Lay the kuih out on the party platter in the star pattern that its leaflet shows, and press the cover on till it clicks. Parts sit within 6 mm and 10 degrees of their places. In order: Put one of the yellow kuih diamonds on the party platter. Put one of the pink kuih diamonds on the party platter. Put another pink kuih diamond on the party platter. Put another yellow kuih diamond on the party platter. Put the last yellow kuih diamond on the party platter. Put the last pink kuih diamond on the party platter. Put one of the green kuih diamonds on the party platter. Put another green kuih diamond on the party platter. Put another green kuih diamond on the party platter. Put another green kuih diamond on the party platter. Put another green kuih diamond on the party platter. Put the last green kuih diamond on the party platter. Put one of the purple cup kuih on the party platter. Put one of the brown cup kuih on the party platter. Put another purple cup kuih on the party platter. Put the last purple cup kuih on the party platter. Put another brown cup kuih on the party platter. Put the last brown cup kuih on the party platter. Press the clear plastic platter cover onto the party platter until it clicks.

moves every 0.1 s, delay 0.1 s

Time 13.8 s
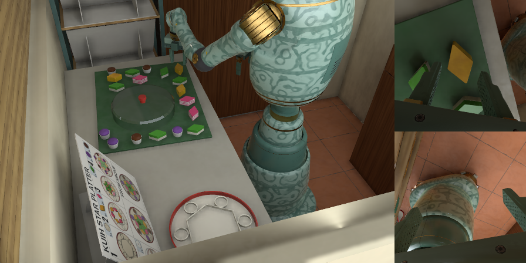C543 R558769646500600500557500582110e620703682 L477750630500600500595500467050e506704564

L500506501
L500512501499501501500
L501514500
L501513500
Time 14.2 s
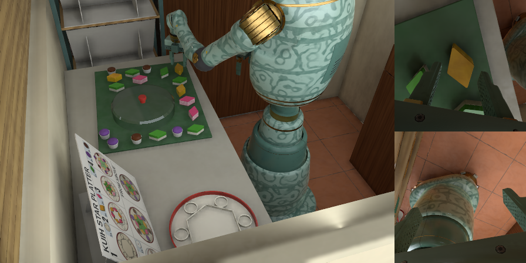C543 R558769646500600500557500582110e620703682 L477754631499600499594501466050e506704565

L500511500
L500507500
hold
L500501499
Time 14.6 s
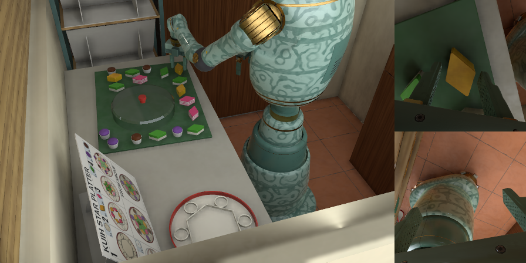C543 R558769646500600500557500582110e620703682 L477757631499600499594500467050e506704565

L500500499500500500481
hold
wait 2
L500498500
L500488500
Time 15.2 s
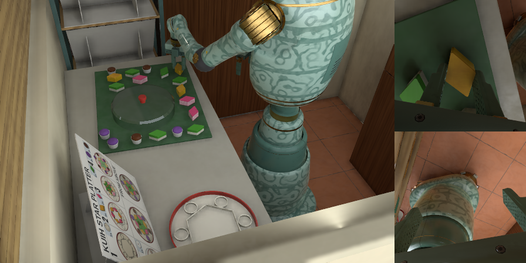C543 R558769646500600500557500582110e620703682 L477757631499600499594500467035e506704564

L500478499
L500477491500498500500
L498480481500496500500
L496485465500494499500
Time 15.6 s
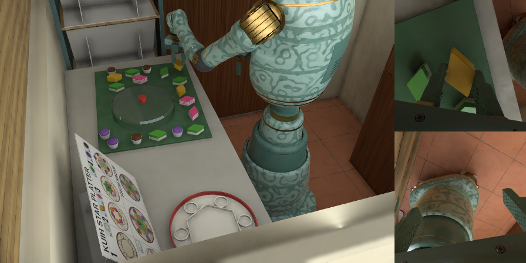C543 R558769646500600500557501582110e620703682 L477749628499600500595501468035e506706561

L494488452499492499500e500518465
L494491445499490500500e489513452
L495493444499490500500e477502441
L496496442499490499500e470492434
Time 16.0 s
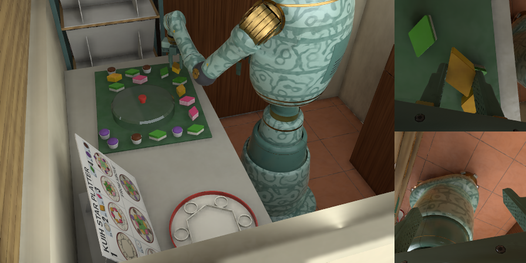C543 R558769646500600500557501582110e620703682 L474744608498600501598502480035e502712541

L497497442499490498500e472485433
L499498442499489498500
L500498442499489498500
L501498442499488498500
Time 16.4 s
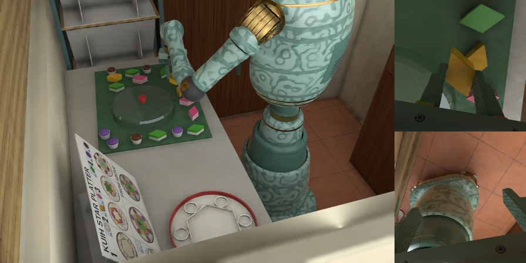C543 R558769646500600500557501582110e620703682 L473742584499600500600501496035e495707514

L501499442499488499500e510489444
L501500442500488499500e515488445
L502500442499488499500e518484445
L504499442499487500500e521479447
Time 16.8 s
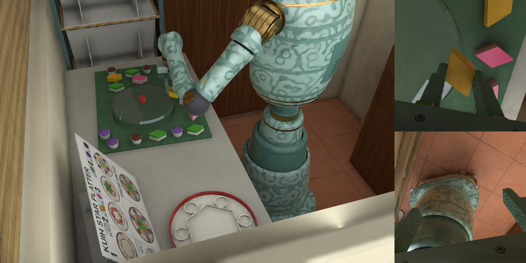C543 R558769646500600500557501582110e620703682 L473742559500600500599500513035e501701490

L505499442499487500500e525476448
L506499442499487499500e528474451
L506499442499488499500e533476456
L507499443500488500500e540482464
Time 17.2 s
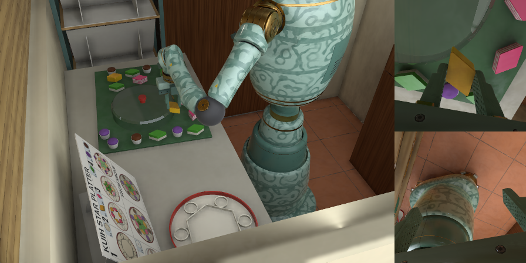C543 R558769646500600500557501582110e620703682 L475741534500600500595500531035e513691469

L508499443499487500500e547490472
L509499443499487500500e550497481
L510500442499487500500e551500487
L512500442498487500500e551506495
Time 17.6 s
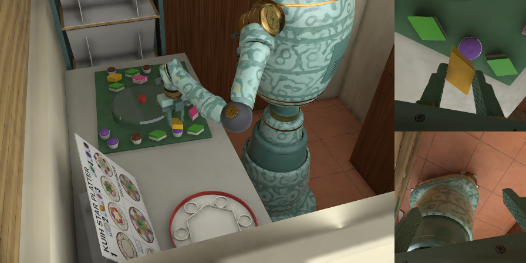C543 R558769646500600500557501582110e620703682 L479741507500600501587500550035e535690460

L513499442498487500500e548507501
L514500443499487500500e543503502
L515501443499487499500e537500502
L516501444499487499500e532500504
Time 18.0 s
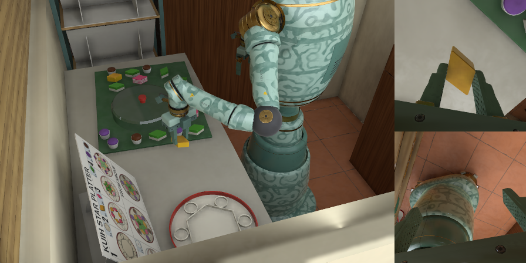C543 R558769646500600500557500582110e620703682 L484741486499600501577500564035e554691460

L517501444499487500500e529500505
L518501445499488500500e525500505
L519502445499488500500e520500505
L519502445499488500500e515500504
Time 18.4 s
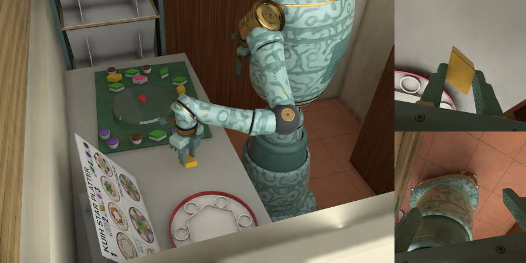C543 R558769646500600500557500582110e620703682 L490741462500600500565500576035e564691462

L521502445500488500500e512499503
L522502446500488500500e508500503
L522503447499488500500e504500502
L523504447499489500500e501500500
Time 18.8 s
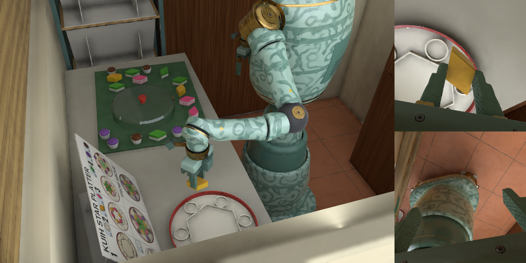C543 R558769646500600500557500582110e620703682 L500742436500600501548500588035e568691463

L524505448499490500500e497499498
L525506448499490499500e494498497
L526506449499490499500e490497495
L525508453499491500500
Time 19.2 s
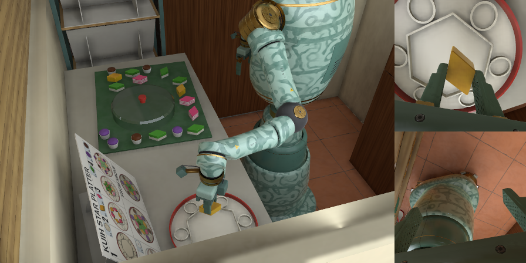C543 R558769646500600500557500582110e620703682 L510744414500600501535499594035e565690461

L521510460499492500500
L514512474499495500500
L508513487499497500500
L504509496
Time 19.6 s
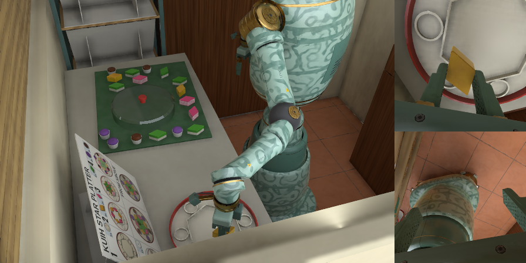C543 R558769646500600500557500582110e620703682 L515748402500600501528499596035e560689460

hold
hold
L500500500
L499500500
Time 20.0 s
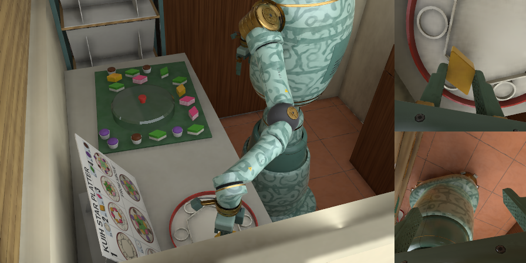C543 R558769646500600500557500582110e620703682 L516750402500600500527500596035e560689460

L494498500500501500500
L490498500500502500500
L490503500500502500500
L492508499500502500500
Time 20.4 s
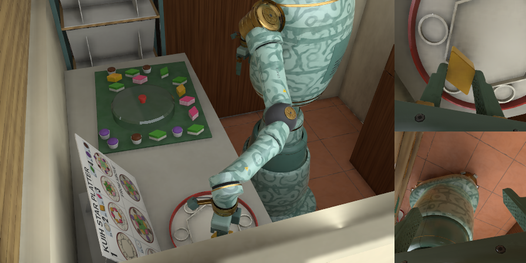C543 R558769646500600500557500582110e620703682 L513750402500600500529500596035e557689459

L495506499
hold
hold
hold
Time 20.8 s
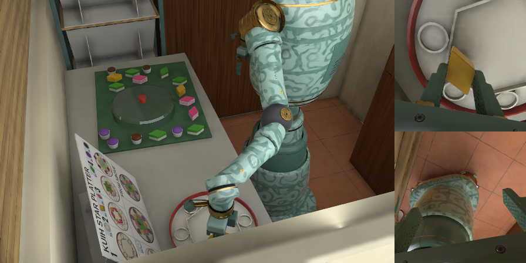C543 R558769646500600500557500582110e620703682 L511752402500600500530500595035e555689459

L500501500
L500504500
L500508501
L501510501
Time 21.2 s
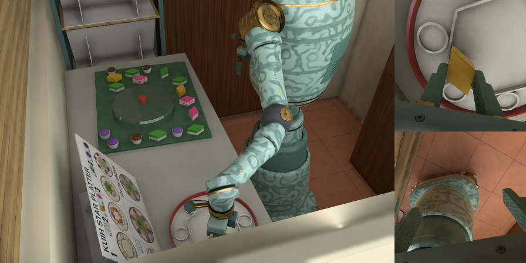C543 R558769646500600500557500582110e620703682 L511753402500600500530500595035e555690459

L501511500
L501511499
L500508498
L500506498
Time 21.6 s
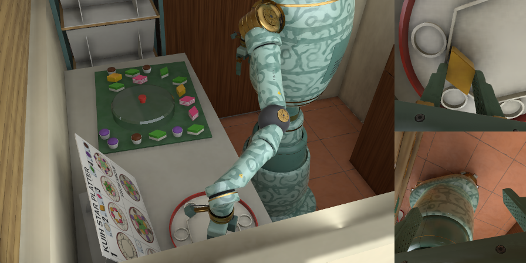C543 R558769646500600500557500582110e620703682 L512758401500600500530500595035e553691460

hold
hold
hold
L500500499
L500496499
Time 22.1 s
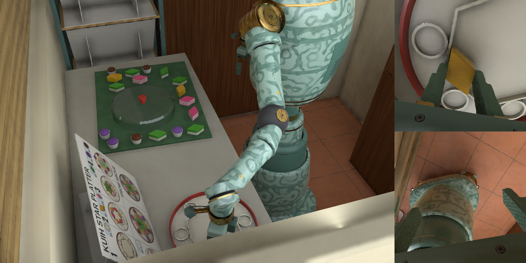C543 R558769646500600500557500582110e620703682 L512758401500600500530500595035e553691460

L500489500
L500484500
L501485500
L500488500
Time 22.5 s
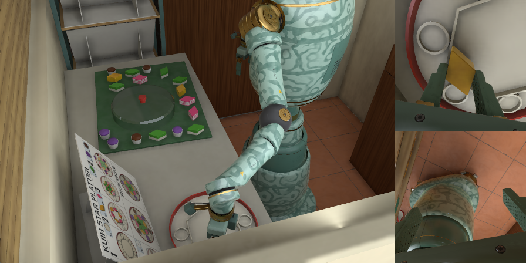C543 R558769646500600500557500582110e620703682 L512753401500600500530500595035e555689459

L500494500
hold
hold
L500502501
L500505502
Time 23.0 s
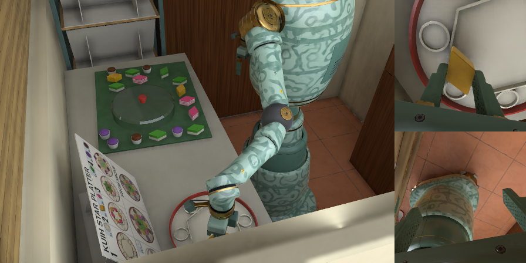C543 R558769646500600500557500582110e620703682 L512751401500600500530500595035e555689459

L500508502
L500511501
L500512500
L500511499
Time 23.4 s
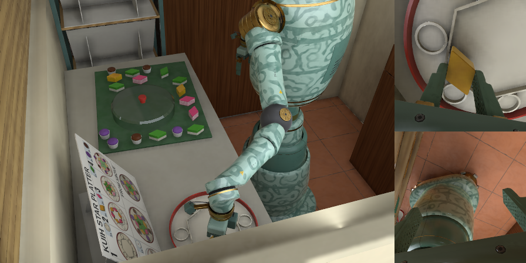C543 R558769646500600500557500582110e620703682 L512756402500600500530500595035e554691460

L500508499
L501506499
L501504499
hold
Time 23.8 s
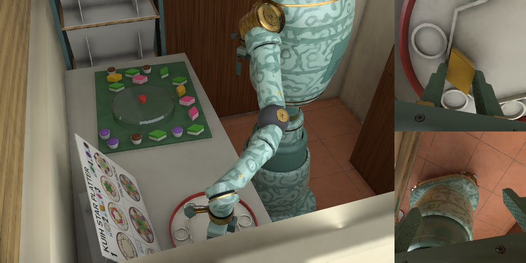C543 R558769647500600500557501582110e620703682 L511758401500600500530500595035e553691460

hold
L501500499
L501496499
L500489500
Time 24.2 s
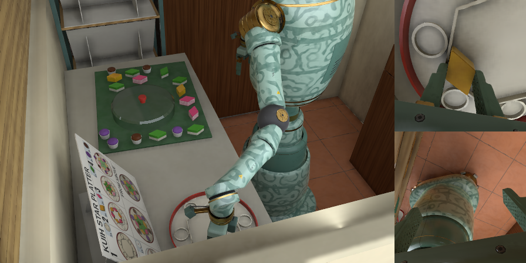C543 R558769646500600500557500582110e620703682 L512758401500600500530500595035e553691460

L500484500
L500485500
L500489500
L500494500
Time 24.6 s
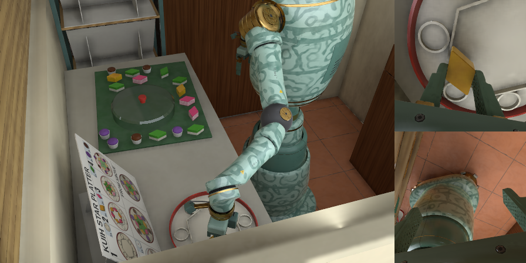C543 R558769646500600500557500582110e620703682 L512752401500600500530500595035e555689459

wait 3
L500499500
hold
L500495504e503504503
L499492511
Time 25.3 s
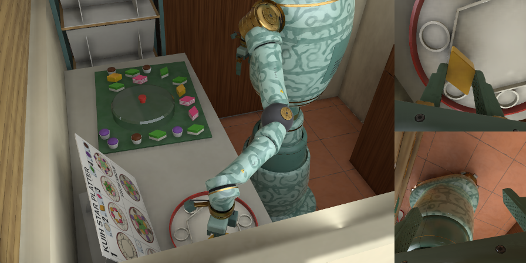C543 R558769646500600500557500582110e620703682 L512751401500600500530500595035e556689459

L497492525
L494493539
L493494549501501500500
L492496553
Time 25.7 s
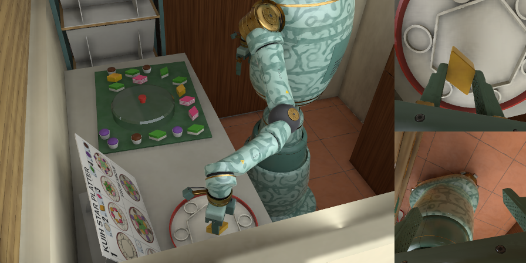C543 R558769646500600500557500582110e620703682 L510747414500600499530501595035e566693464

L492497555502501500500
L492497555
L492497555501501500500e513504509
L492498555501501500500
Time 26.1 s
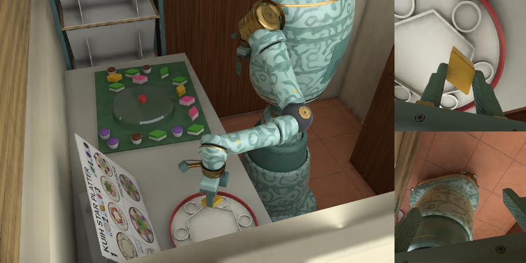C543 R558769646500600500557500582110e619703682 L506746440499600499532501595035e574695468

L492498555
L492498555502501500500
L492498555e498502501
L491499555501501500500e494504500
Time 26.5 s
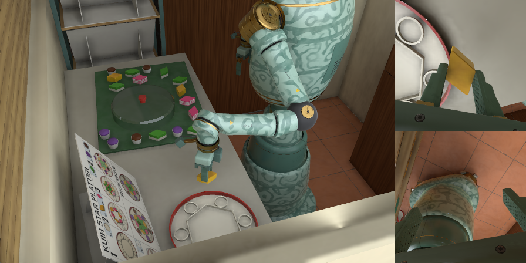C543 R558769646500600500557500582110e620703682 L503745464499600499533501594035e576695469

L491499555e489503497
L492499555501501499500e485503495
L492499554
L491499555501501500500
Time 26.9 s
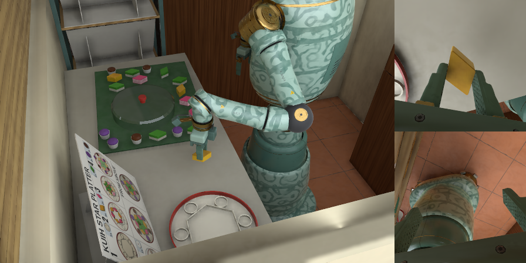C543 R558769646500600500557500582110e620703682 L500745484500600499534501594035e570696467

L492499555501502500500e467505494
L492499555e460507496
L491499555e453507497
L491499555501501500500e446507501
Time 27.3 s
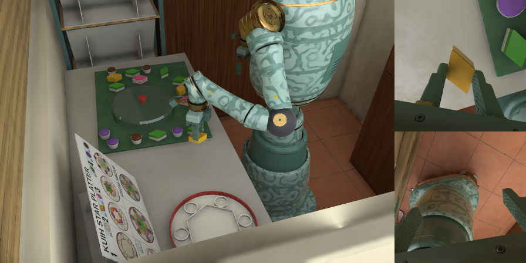C543 R558769646500600500557500582110e620703682 L497744508499600499535501594035e553699465

L492499555e442507507
L492500555501501499500e441509515
L492500555501501499500e442510523
L492499555501501500500e448512531
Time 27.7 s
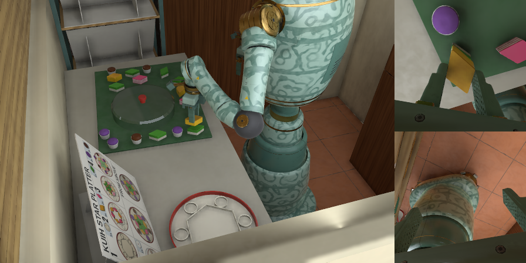C543 R558769646500600500557500582110e620703682 L494744531500600499536501593035e527702472

L492499555501501500500e455515539
L492499555501502500500e461516545
L492500555e462511547
L492500555501501500500e465506548
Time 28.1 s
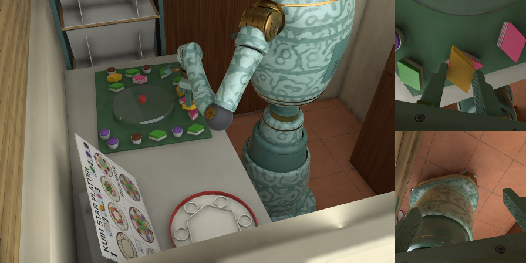C543 R558769646500600500557500582110e620703682 L490745558499600499538501592035e509708491

L492500555e469502549
L492500555501501500500e474501550
L492500555e483503553
L492501555501501500500e491505554
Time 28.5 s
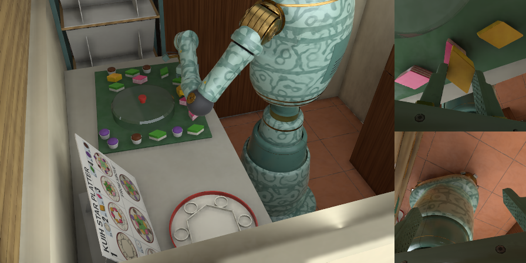C543 R558769646500600500557500582110e620703682 L487745578499600499539501592035e498709513

L492501555e497504555
L492502554e501502555
L492502554500501501500e505499555
L492503554
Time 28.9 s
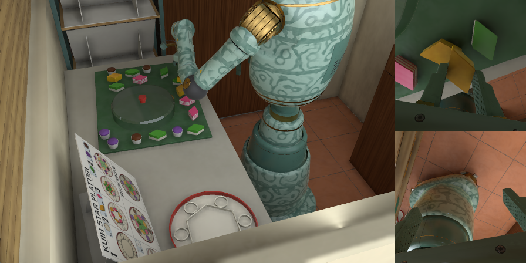C543 R558769646500600500557500582110e619703682 L484746602500600499540501592035e498710537

L492504553501501501500
L493505550
L495506537
L497508523
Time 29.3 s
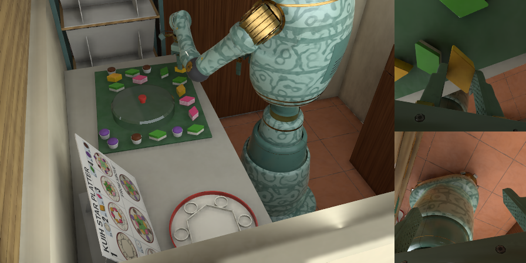C543 R558769646500600500557500582110e620703682 L481748624500600499541501591035e501705557

L498514511
L499519503
L499517499
L500511499
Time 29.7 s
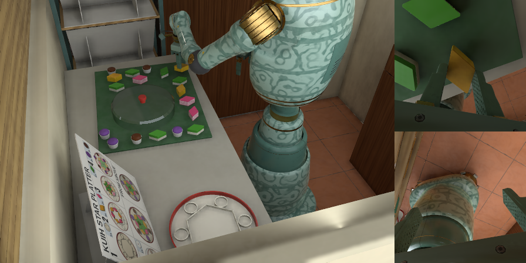C543 R558769646500600500557500582110e620703682 L480755628499600500541501591035e502705559

L500507499
L500505500
L500506500
L500507499
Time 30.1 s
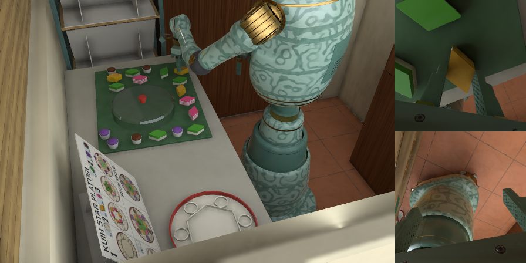C543 R558769646500600500557500582110e620703682 L480756628499600500541501591035e502705559

hold
hold
hold
L500505499500500499515
hold
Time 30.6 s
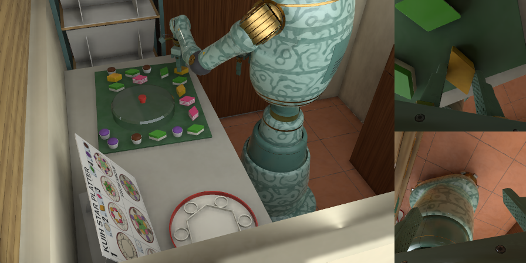C543 R558769646500600500557500582110e620703682 L480757628499600500541500591036e502705559

hold
hold
L501495500
L500487500
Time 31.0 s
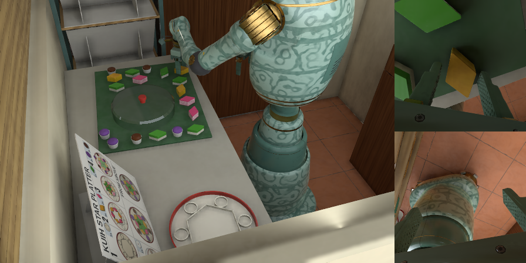C543 R558769646500600500557500582110e620703682 L480757628500600500541500591050e502705559

L500482499
L501480499
L502485499
L501493499
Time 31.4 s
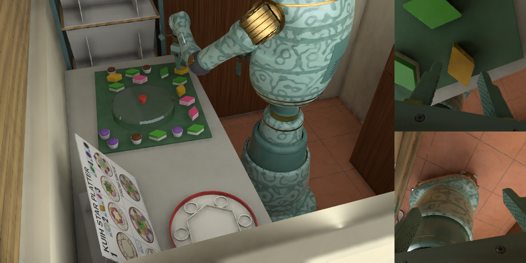C543 R558769646500600500557500582110e620703682 L480750628499600501541500591050e501704559

hold
L500500500
hold
L500503500
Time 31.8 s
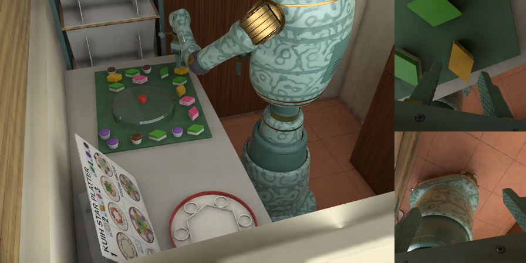C543 R558769646500600500557500582110e620703682 L480750628500600500541500591050e501704559

L499508501500501500500
L500513501
L500514501
L500513500
